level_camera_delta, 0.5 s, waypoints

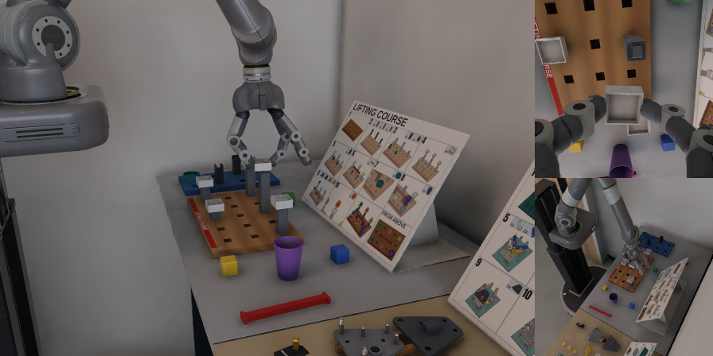R -15 308 1047, 4 100 0, 98 -4 18, 31, tips 0 -29 175, 30 100 174, 0 26 177, -30 96 176. Base. Camera 1282, 0 32 95, 100 1 0

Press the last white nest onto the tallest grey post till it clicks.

R505501553501484500485t500520493i500500500m500469487r500500500 B500500500
